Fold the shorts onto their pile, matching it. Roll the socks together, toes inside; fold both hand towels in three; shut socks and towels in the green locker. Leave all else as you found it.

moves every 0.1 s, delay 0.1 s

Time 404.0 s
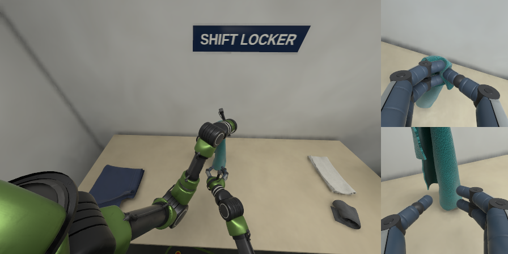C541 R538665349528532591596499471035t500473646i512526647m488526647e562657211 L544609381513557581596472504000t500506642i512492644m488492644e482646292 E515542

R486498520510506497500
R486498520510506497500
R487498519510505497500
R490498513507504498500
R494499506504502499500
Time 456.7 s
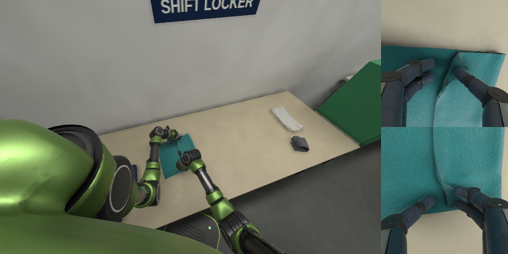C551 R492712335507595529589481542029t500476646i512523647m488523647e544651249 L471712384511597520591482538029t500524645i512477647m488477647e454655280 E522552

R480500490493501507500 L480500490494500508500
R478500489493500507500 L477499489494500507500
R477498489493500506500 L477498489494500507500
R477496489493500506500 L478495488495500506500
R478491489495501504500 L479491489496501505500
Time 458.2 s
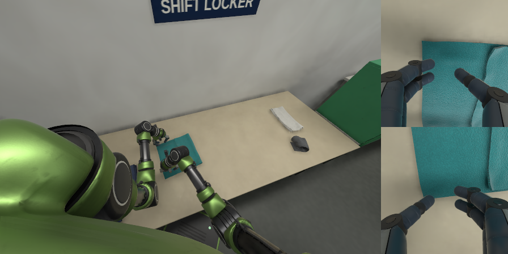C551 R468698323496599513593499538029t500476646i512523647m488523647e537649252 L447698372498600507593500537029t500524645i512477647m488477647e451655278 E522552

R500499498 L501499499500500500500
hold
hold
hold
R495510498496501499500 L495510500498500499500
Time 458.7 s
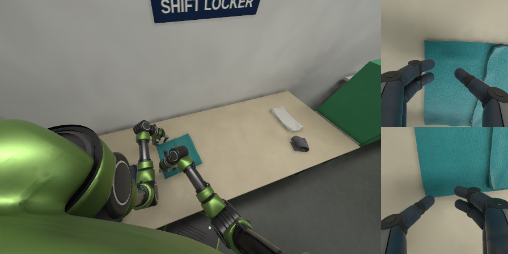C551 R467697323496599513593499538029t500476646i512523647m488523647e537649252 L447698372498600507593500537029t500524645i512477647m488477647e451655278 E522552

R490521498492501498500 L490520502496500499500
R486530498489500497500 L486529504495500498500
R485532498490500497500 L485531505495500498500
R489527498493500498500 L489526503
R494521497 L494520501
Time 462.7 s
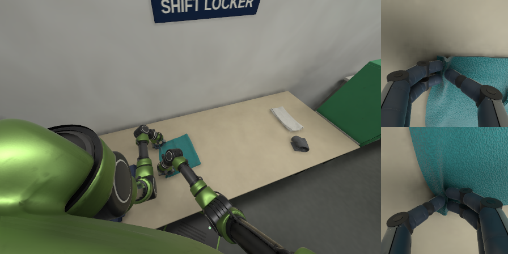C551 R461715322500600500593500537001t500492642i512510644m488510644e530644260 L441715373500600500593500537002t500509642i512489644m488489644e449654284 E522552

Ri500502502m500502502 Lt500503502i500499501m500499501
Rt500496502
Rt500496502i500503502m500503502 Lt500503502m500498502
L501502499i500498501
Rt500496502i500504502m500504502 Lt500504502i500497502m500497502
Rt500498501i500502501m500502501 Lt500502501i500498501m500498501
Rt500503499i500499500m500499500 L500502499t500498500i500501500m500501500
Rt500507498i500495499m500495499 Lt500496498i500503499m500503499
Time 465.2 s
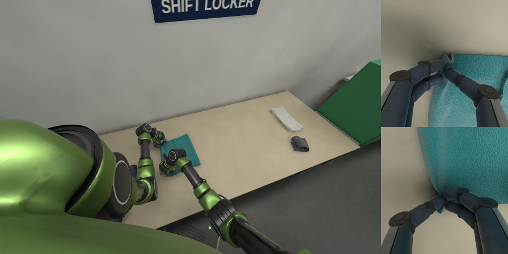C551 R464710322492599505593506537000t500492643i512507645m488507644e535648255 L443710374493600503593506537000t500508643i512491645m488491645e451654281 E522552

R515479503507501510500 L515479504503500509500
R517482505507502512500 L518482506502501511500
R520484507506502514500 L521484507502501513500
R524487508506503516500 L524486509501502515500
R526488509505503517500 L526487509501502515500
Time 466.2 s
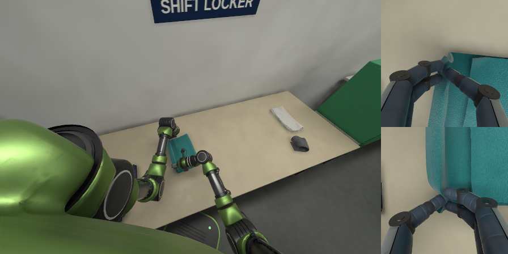C551 R481699330452585523586539534000t500492643i512507645m488507644e551654242 L461699382455589508585540534000t500508643i512491645m488491645e458653286 E522552

R526502509500502514500 L526502509498501513500
R525507509497501513500 L526506509497500512500
R525509510496500512500 L525509509496500511500
R525511510496500512500 L525511509496500512500
R525512509496500511500t500510496 L525511510496500512500
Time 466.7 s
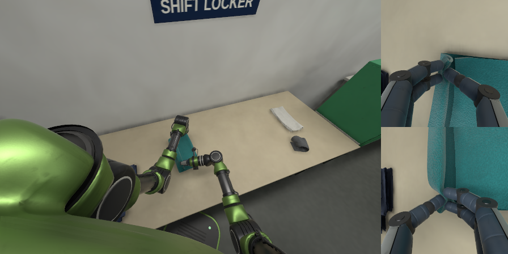C551 R491701334437575521577555531000t500492643i512507645m488507644e554654244 L470701386440580504576556532000t500508643i512490645m488491645e464650295 E522552

R524512509496500511500 L525511510497500512500
R524512508496500511500 L524511509497500511500
R523512509497500510500 L523512508497500510500t500491496
R522513508498500509500 L522512507497501508500
R520513508498500507500m500493497 L521513507498501507500
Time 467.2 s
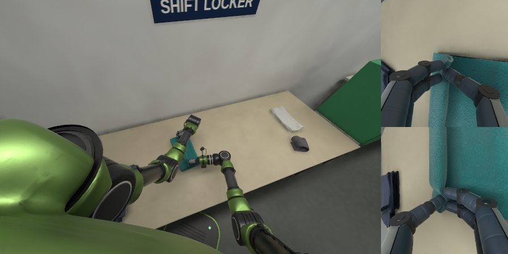C551 R501706338426565518567568528000t500492643i512507645m488507644e556651252 L480706390428569500566569529000t500508643i512490645m488491645e473644306 E522552

R518513506498500506500 L518512507498500506500
R513509504498500504500 L513509505499500504500
hold
hold
hold
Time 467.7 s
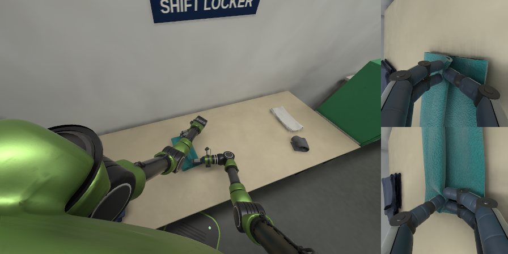C551 R505710340423561516563573527000t500492643i512507645m488507644e557649258 L485710392424565499562574527000t500508643i512490645m488491645e478639312 E522552

hold
hold
L500499499
Rm500493498 Lt500492497i500508497m500508497
R500499499501500498500t500507497i500496499m500495499 L500498499501500497500t500493497i500507497m500507497
R501498499502500495500t500499500i500503501m500502501 L501498499502500495500t500494498i500506498m500506498
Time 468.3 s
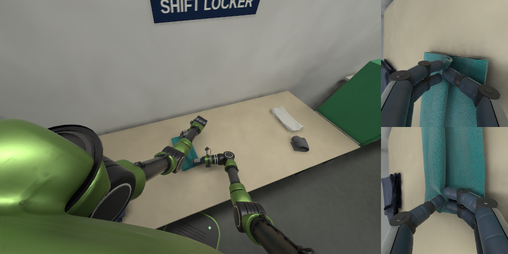C551 R505710340423561516563573527000t500492643i512507645m488507645e558649258 L485710392424565499562573527000t500508643i512490646m488490645e478639312 E522552

R501498499503500493500t500494502i500506502m500507502 L501498499502500493500t500497499i500504499m500504499
R501498500503500492500t500492502i500508502m500509502 L501498499503500492500t500504501i500498500m500498500
R501498500503500492500t500491501i500508501m500510501 L501498500503500491500t500510502i500493501m500493501
R502498500503500491500t500495500i500505500m500505500 L501498500503500491500t500509502i500494501
R502498500503500491500t500494500i500506500m500505500 L501498500503500491500t500510502i500492501m500491501
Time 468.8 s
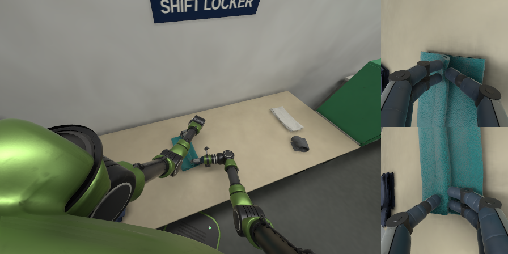C551 R506710341429568519570565529015t500483645i512516647m488516646e557651255 L485709392431573502570565530010t500514644i512486646m488487646e475642308 E522552

R502497501503500491500m500504500 L502498500503500491500t500505501i500495500m500495500
R503498501502499489500 L503498500503500489500t500504500i500496500m500496500
R504499501502499486500t500498500i500502500m500503500 L503498501503500487500t500503500i500497500
R504500501501498483500 L504500501502499484500t500502500m500498500
R505500502501498482500t500499500i500501500 L504500502502499483500i500498500
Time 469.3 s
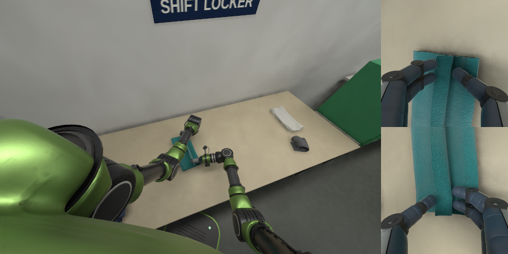C551 R508709341441578521579552532025t500478645i512521647m488521646e556652252 L487709393444582505579552532025t500522646i512480647m488480647e471645305 E522552

R505500503500498482500i500501500 L505500502502498483500t500501500
R505500503500498482500t500499500i500501500m500501500 L504501502503499483500m500499500
R505500502500498482500i500501500 L505501502503499483500t500501500m500499500
R505500502500498483500t500499500i500501500m500502500 L505501502503499483500t500501500i500499500m500498500
R507500502501498483500t500499500i500501500m500501500 L506500502502499483500t500501500
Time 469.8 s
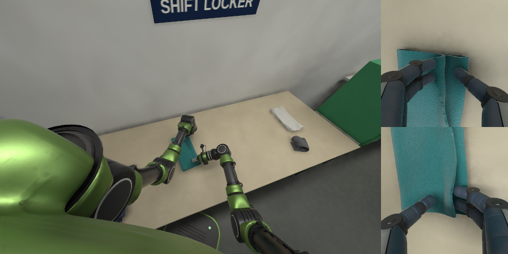C551 R510710343462591519589530535028t500477645i512522647m488522646e554651253 L489710394465594507589530535028t500523646i512478647m488478647e466647301 E522552

R509501503500498483500 L508500503502498483500m500499500
R513501505500498485500 L512501505502499486500
R516500507499499487500 L516501506501499488500
R520500509498499490500 L521500508500500491500
R522499509498500491500 L523499509500500491500
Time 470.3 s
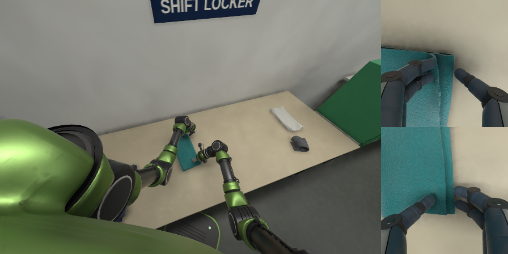C551 R515711345482597519592510537029t500476645i512523647m488523646e553650256 L495711397485599509592510537030t500524646i512477647m488477647e465647302 E522552

R524498509498500491500 L524497509500500491500
R524494508499500491500 L522494508501500492500
R523489505501500494500 L520489505
R522484502505500498500 L518483503502500497500
R521479499507500501500 L517478500502500499500
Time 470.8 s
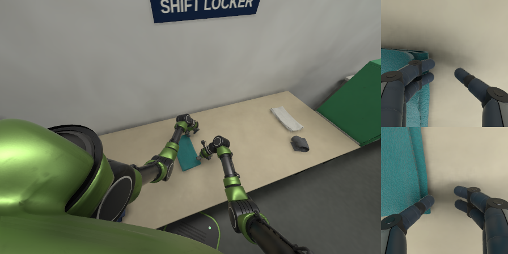C551 R525709348493598517593500537029t500476645i512523647m488523646e554649259 L504709400496599510593501537030t500524646i512477647m488477647e466645305 E522552

R521476497509500502500 L515475499503500500500
R521473497509500503500 L515473498503500501500
R520473497509500503500 L514472498503500501500
R520473498509500503500 L514472498502500501500
R520474498509500503500 L513473498502500501500
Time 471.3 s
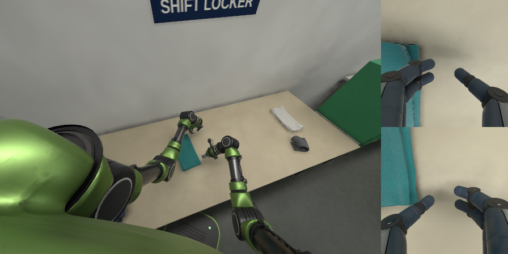C551 R533699349490595529593499537029t500476645i512523647m488523646e557652252 L510699401495599513593499537030t500524646i512477647m488477647e468646305 E522552

R520473498509500503500 L514473498502500501500
R519475497508500502500 L513474498503500501500
R513482497 L510481499
R507490498503500501500
hold
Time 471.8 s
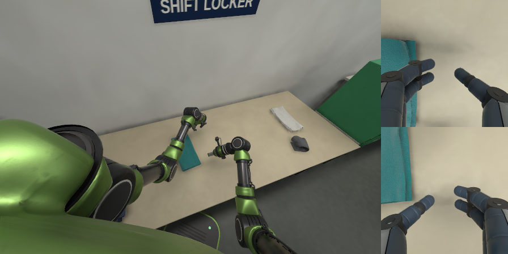C551 R541689348486591539593498537029t500476645i512523647m488523646e558653248 L515689400494598517593499537030t500524646i512477647m488477647e470645305 E522552

hold
L499499499
hold
R498500499t500498500i500502500m500502500 L490496498501503501500t500501500i500499500m500499500
R494500500499500500500 L475491497503507504500
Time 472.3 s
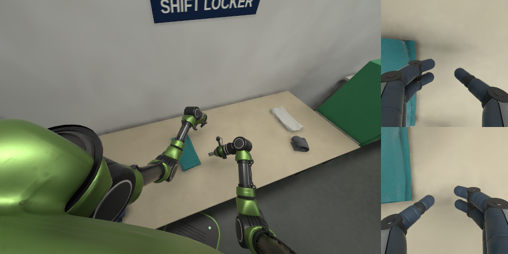C551 R541689348486591540593498537029t500476645i512523647m488523646e559653247 L515689400494598517593499537030t500524646i512477647m488477647e470645305 E522552

R489500502497501499500t500497500i500503500m500503500 L459486497505512506500t500502500i500498500m500498500
R486500503 L450482496507515507500
R485500503497502499500t500497500i500503500m500503500 L446481496507516508500t500502500i500498500m500498500
R486501503497502500500t500498500 L446481496507516508500
R486500503497502500500t500497500i500503500m500503500 L447482496507516508500t500502500i500498500m500498500
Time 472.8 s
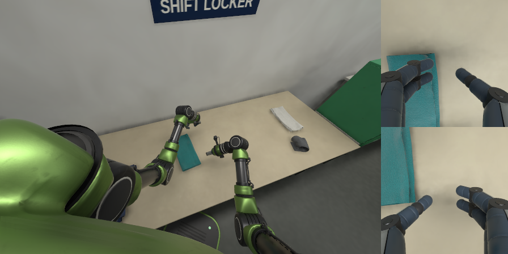C551 R537689349487592537593498536037t500472646i512527647m488526647e558652250 L498683399490596526598505520034t500526646i512475647m488475647e463649299 E522552

R487500502497502500500t500498500 L448482496507516508500
R486501502497502500500t500497500i500503500m500503500 L448483496507516508500t500502500i500498500m500498500
R485501502497501500500t500498500 L448482496507516509500
R483502502497501499500t500497500i500503500m500503500 L448484495507516509500t500502500i500498500m500498500
R481502502497500499500 L449486494506515511500
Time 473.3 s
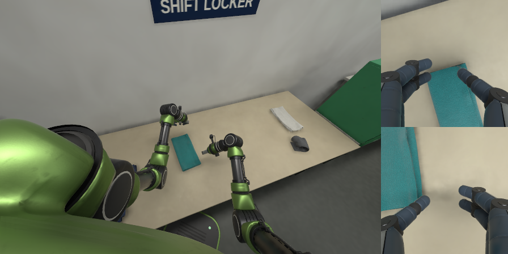C551 R531690351488594533594500533044t500468646i512530647m488530647e556651253 L476675398487591539599516498039t500529646i512473647m488472647e457651295 E522552

R479504501497500499500t500497500i500503500m500503500 L451487493506515513500t500502500i500498500m500498500
R478505501496500499500 L452488493505514514500m500499500
R477505500496500499500t500497500i500504500m500504500 L453489493505514514500i500498500m500498500
R477505500496500499500m500503500 L453490493505514514500t500501500m500499500
R476505500497499499500t500497500i500504500m500504500 L453490493506515514500t500502500i500498500m500498500
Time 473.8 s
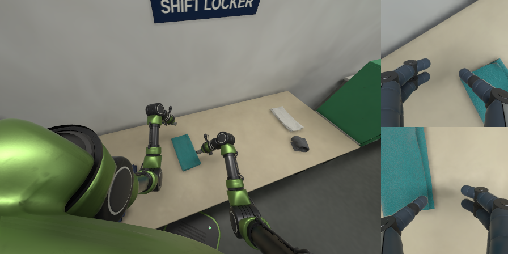C551 R522692351490596528594500533052t500465645i512534647m488534647e553650257 L455671396481585550592533479044t500531646i512470647m488470647e453652292 E522552

R476505501497499499500 L453489492506515514500
R476505501497499499500t500496500i500503500m500503500 L453489492505515514500i500498500m500498500
R476506500496500499500t500497500 L453490492505515514500
R477506500496500499500t500496500i500503500m500503500 L454490492505515514500t500502500
R477506500497500499500m500503500 L455490492506515514500m500499500
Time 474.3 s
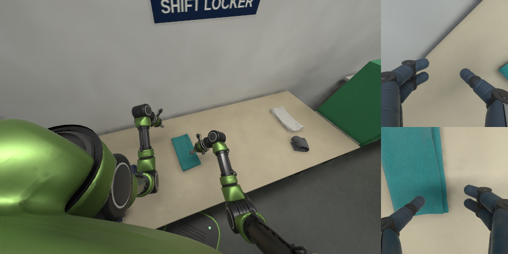C551 R512695352492597523594500534060t500460645i512538647m488538647e549648261 L435666394477576561577553463047t500533646i512468647m488468647e449652289 E522552

R480506499497499499500i500503500 L458490492505514514500i500499500m500499500
R481507499498499499500 L461492492505512515500m500499500
R484508500t500499500m500502500 L466492492504511515500t500501500i500498500m500498500
R485509499499499499500 L469493491504510516500
R486509499t500499500i500501500 L471493491504509516500t500501500
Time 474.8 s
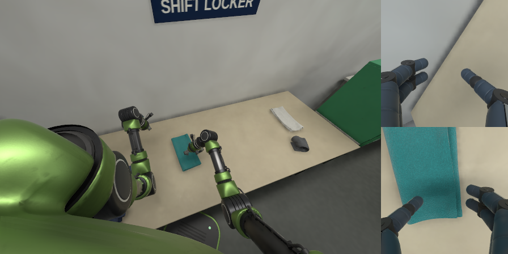C551 R504698352494598519594500535066t500458645i512541647m488541647e546646264 L418663391475566571556569455051t500535646i512467647m488467647e447653286 E522552

R486509499499499500500t500499500 L472494491504509516500
R486510499t500499500i500501500m500501500 L472493492504510516500t500501500i500499500m500499500
R486510498499500500500t500499500 L472494491503510516500
R487509499499500500500t500499500i500501500m500501500 L472494492503510516500t500502500i500498500m500499500
R488509499499499499500t500499500m500501500 L475494492503510516500t500501500m500499500
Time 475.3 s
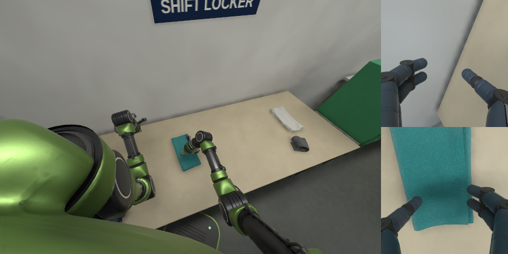C551 R498703352494598517594500535068t500457645i512542647m488542646e544645266 L406661388472557578532582452053t500535646i512466647m488465647e447654282 E522552

R490510499 L479495493503508513500
R493511499 L485496495
R496512499 L491497496
R498511499 L496498498
R499512499
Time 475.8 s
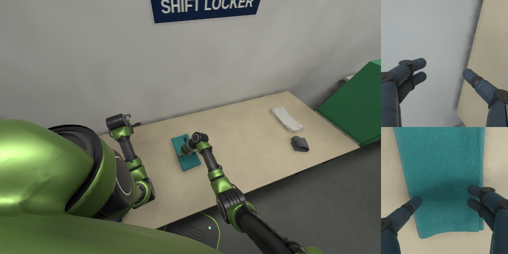C551 R494707352495599516593499536069t500456645i512542647m488542646e542643268 L399659386472551582517586452054t500536646i512464647m488465647e447654280 E522552

R500512499
R500510499
hold
hold
hold
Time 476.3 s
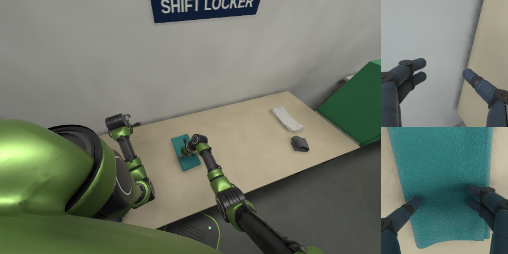C551 R494712352495599516593499536069t500456645i512542647m488543646e542643269 L399659386472551582517586452054t500536646i512464647m488465647e446654280 E522552

hold
R500500499
hold
R500501499
hold
R501500499
hold
R501500499
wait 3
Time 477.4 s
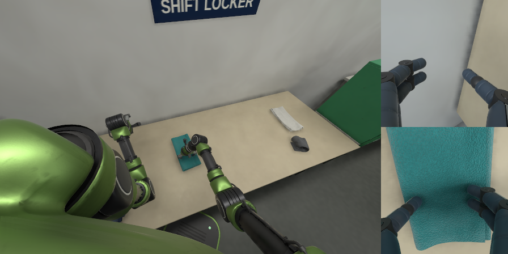C551 R494712352495599516593499536069t500456645i512542647m488543646e542643269 L399659386472551581517586452054t500536646i512464647m488465647e447654280 E522552

R501500498
R503500492
R506501485
R508502479500501500500
R509502477
R509503477
R509503477t500499500
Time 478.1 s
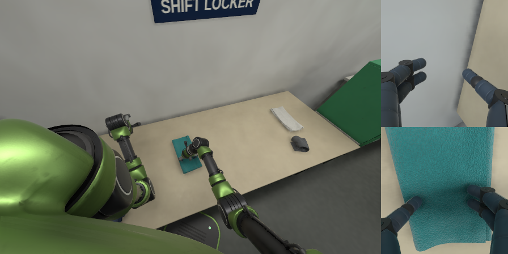C551 R496713346495598517593499536069t500456645i512542647m488543646e544647261 L399659386472551582517586452054t500536646i512464647m488465647e446654280 E522552

R509504477m500501501
R509504477499501501500i500501500
R510504476
R510504475
R510505475
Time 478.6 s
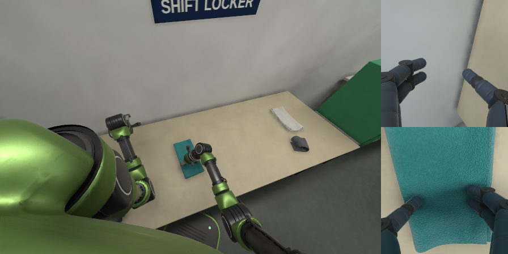C551 R500713338494598517594499535069t500456645i512542647m488543647e548651252 L399659386472551582517586452054t500536646i512464647m488465647e447654280 E522552

R510505476i500501499
R510505476500501500500
R510506475
R510505475i500502500m500501500
R510505474499501501500
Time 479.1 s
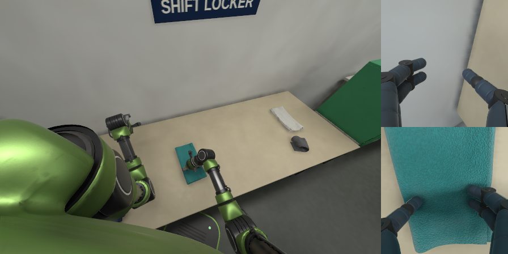C551 R503713329495598518594499534069t500456645i512543646m488543647e551654243 L399659387472551582517586452054t500536646i512464647m488465647e447654281 E522552

R510506474
R510506474
R510505475i500502501
R510506475t500498500
R510506475m500500501
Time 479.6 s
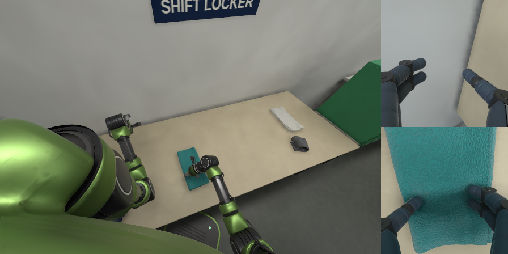C551 R507713320495598517594499534070t500456645i512543646m488543646e554655234 L399659387472551582517586452054t500536646i512464647m488465647e446654281 E522552

R510506475499501501500
R511506474i500501500
R511506474
R510506474
R510506474t500498501m500500502
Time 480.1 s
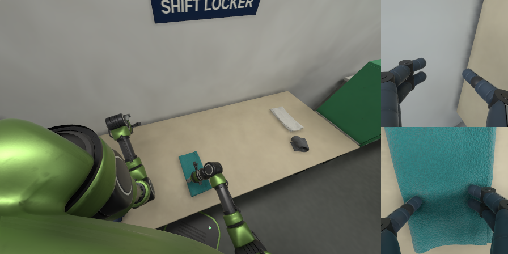C551 R511713311495598518594499533070t500456645i512543647m488543646e557656224 L399659387472551582517586452054t500536646i512464647m488465647e446654281 E522552

R510506474498501501500
R510506474
R510507474
R510507474499501501500t500499500i500502500m500501501
R510506474
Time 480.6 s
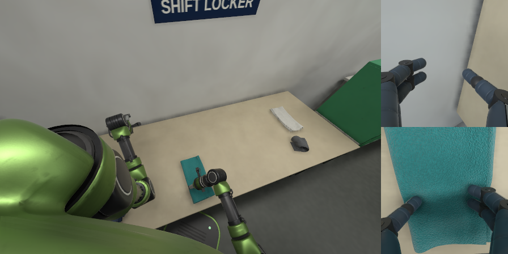C551 R514713302495598517595499533070t500455646i512543647m488543647e560656215 L399659387472551581517586452054t500536646i512464647m488465647e446654281 E522552

R511506473
R511507473499501501500
R510506474
R510506474t500499499
R510506474
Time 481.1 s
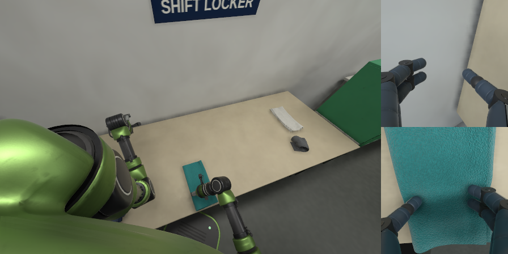C551 R518713293495598517595499532070t500456646i512543647m488543647e563654205 L399659387472551582517586452054t500536646i512464647m488465647e446654281 E522552

R510507474
R510506474499501501500m500501501
R510506474
R510506476
R507506482499501502500
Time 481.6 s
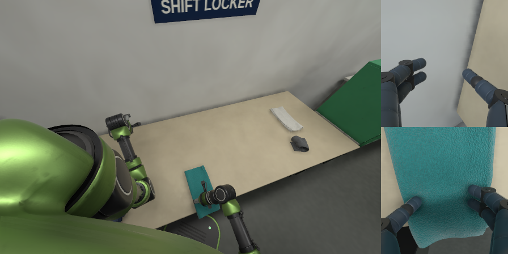C551 R522713284496598517595499531070t500456645i512543647m488543647e566651196 L399659387472551582517586452054t500536646i512464647m488465647e446654281 E522552

Rt500499501
R502506494
hold
Rm500501500
hold
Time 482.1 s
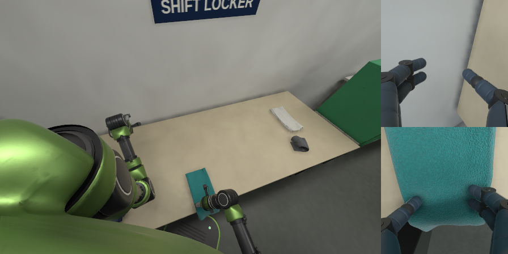C551 R523713281495598518595499531070t500456646i512543647m488543647e566651194 L399659387472551582517586452054t500536646i512464647m488465647e446654281 E522552

hold
Rm500501501
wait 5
R501491498m500500502
R502481497
R504472500
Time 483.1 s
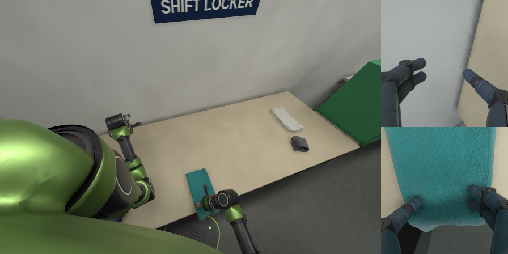C551 R523712280495598517595500531070t500456646i512543647m488543647e566650193 L399659387472551581517586452054t500536646i512464647m488465647e446654281 E522552

R508469503i500499500
R514469510504503501500t500501500m500499499
R521471515509505502500
R529474521513507502500
R534475524515508503500
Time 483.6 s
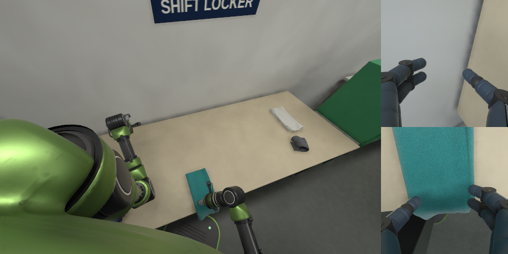C551 R528700284493597522596500527070t500456646i512543647m488542647e562650191 L399659387472551582517586452054t500536646i512464647m488465647e446654281 E522552

R537476526515509503500
R538477526515509503500
R538477527515508502500
R538478527515508502500
R538479527515508502500
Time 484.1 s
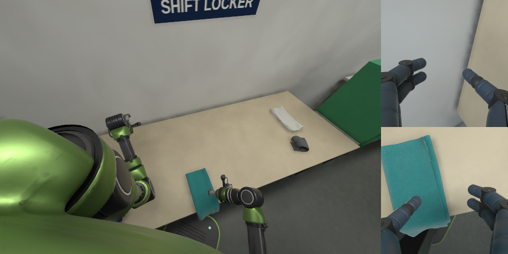C551 R543690296493590543599501516070t500456646i512543647m488543647e551650190 L399659387472551582517586452054t500536646i512464647m488465647e446654281 E522552

R539480527514509502500
R542483527514509501500t500504500i500497500m500497500
R544486528513510499500t500501500i500498500m500499500
R546489528512511498500t500503500i500497500m500497500
R547491528512511497500t500501500i500499500m500499500
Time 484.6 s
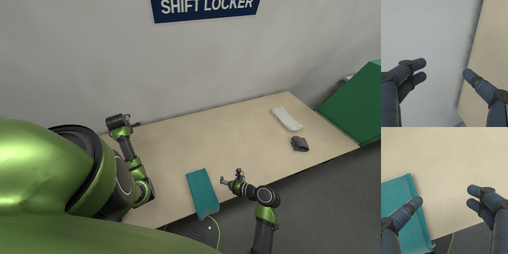C551 R560682308497580560600501503066t500458646i512541647m488541647e545651198 L399659387472551582517586452054t500536646i512464647m488465647e446654281 E522552

R548491527512511498500t500500499
R548492527512511498500t500501500i500499500m500499500
R548492527512511498500t500500499m500500499
R548492528512511498500t500501500
R548492528512511497500m500499500
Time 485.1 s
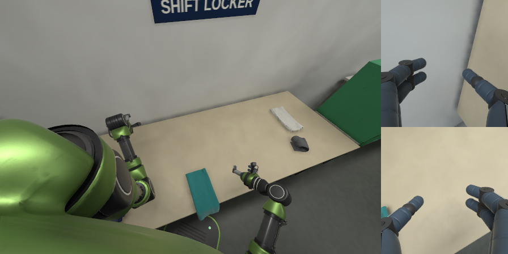C551 R580679321509568572599499488064t500459645i512540647m488540646e546654208 L399659387472551581517586452054t500536646i512464647m488465647e446654281 E522552

R548492527511511498500
R548492527511511498500t500504500i500497500m500497500
R548491527512511498500t500501500i500498500m500499500
R548492528512511498500t500504500i500497500m500497500
R545492527511510497500t500499500i500499500m500500501
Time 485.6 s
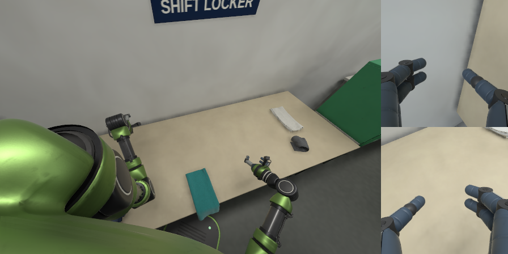C551 R600675333523555580596500473060t500461645i512538647m488538646e552656218 L398659387472551582517586452054t500536646i512464647m488465647e446654281 E522552

R533494519508508498500t500499500m500501500
Rm500501500
hold
hold
hold
